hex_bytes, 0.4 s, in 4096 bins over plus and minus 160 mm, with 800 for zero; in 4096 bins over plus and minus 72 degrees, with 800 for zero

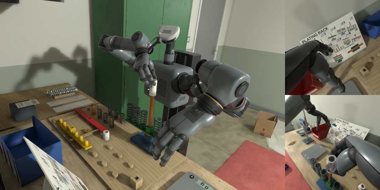R 62 248 770, 49 84 -21, -38 -1 -93, 21, tips 17 26 124, 25 63 124, 6 64 125, -14 42 56. L 99 313 425, -16 97 21, 80 0 60, 96, tips 17 13 122, 29 -106 123, 6 -107 125, -18 -107 121. Camera 1486, 2 38 93, 100 -6 0

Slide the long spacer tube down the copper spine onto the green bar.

7BB7FF86B800800800EE4800800800800800800800800800800800800800800800800800800000800800800800800800800800800800800800
